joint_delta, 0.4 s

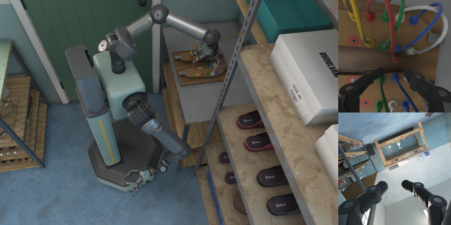R joints 37 29 -136 69 -70 41 -126, -78 -311 412, -99 9 -7, -11 -95 30, 22, tips 0 -21 145, 23 103 129, 0 19 147, -23 103 129. L joints 130 -7 -133 67 -73 39 -39, 640 63 876, 19 25 -95, 96 -25 12, 30, tips 0 25 146, 23 -102 129, 0 -23 147, -23 -102 129. Torso joints 479. Base. Camera -141 -899 2089, 26 47 -84, 90 -42 4

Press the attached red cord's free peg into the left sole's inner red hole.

R500500500499500500500500t500500500i500500500m500500500r500500500 L504512509534496454549499t500500500i500500500m500501500r500500500
